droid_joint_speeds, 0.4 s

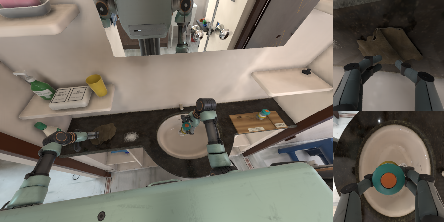R joints 5 1 105 17 -109 5, 440 -181 942, 1 26 -97, 100 0 1, 36, tips 0 -28 145, 12 25 146, -12 25 146. L joints 1 36 76 58 -54 -117, 519 437 864, 48 -23 -85, 20 97 -15, 30, tips 0 24 145, 12 -22 146, -12 -23 147. Torso joints 853. Base. Camera 124 -9 1604, 57 -8 -82, -14 -99 0

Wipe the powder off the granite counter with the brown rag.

[0.00, 0.00, 0.00, 0.00, 0.00, 0.00, 0.83, 0.000, 0.000, 0.000, 0.000, 0.000, 0.000, 0.000, 0.000, 0.000, 0.25, -0.24, -0.45, -0.10, 0.10, -0.28, 0.77, 0.000, 0.000, 0.000, 0.000, 0.000, 0.000, 0.000, 0.000, 0.000, 0.000, 0.000, 0.000, 0.000]
